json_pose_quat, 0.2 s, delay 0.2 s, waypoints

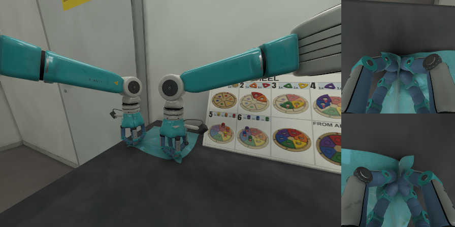R 494 -37 12, 1 0 -100, -24 97 0, 4, tips 0 -12 120, 6 0 119, 0 5 120, -6 0 119. L 579 107 10, 1 -1 -100, 93 36 1, 6, tips 0 11 119, 8 0 118, 0 -9 119, -9 0 119. Base. Camera 171 -6 239, 96 -6 -27, -7 -100 0
{"right": {"position": [0.494, -0.037, 0.012], "rotation": [0.007, -0.123, 0.992, -0.001], "gripper": 0.004, "thumb": [0.000, -0.012, 0.120], "index": [0.006, 0.000, 0.119], "middle": [0.000, 0.005, 0.120], "ring": [-0.006, 0.000, 0.119]}, "left": {"position": [0.579, 0.107, 0.010], "rotation": [0.008, 0.564, 0.826, -0.001], "gripper": 0.006, "thumb": [0.000, 0.011, 0.119], "index": [0.008, 0.000, 0.118], "middle": [0.000, -0.009, 0.119], "ring": [-0.009, 0.000, 0.119]}, "base": [0.000, 0.000, 0.000]}

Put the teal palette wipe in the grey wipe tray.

{"right": {"position": [0.494, -0.036, 0.012], "gripper": 0.000, "thumb": [0.000, -0.003, 0.115], "index": [-0.009, 0.000, 0.109], "middle": [0.000, -0.011, 0.108], "ring": [0.009, 0.000, 0.109]}, "left": {"position": [0.579, 0.107, 0.013], "rotation": [0.013, 0.565, 0.825, 0.000], "gripper": 0.000, "thumb": [0.000, 0.000, 0.114], "index": [-0.007, 0.000, 0.110], "middle": [0.000, 0.007, 0.110], "ring": [0.008, 0.000, 0.109]}, "base": [0.000, 0.000, -0.001]}
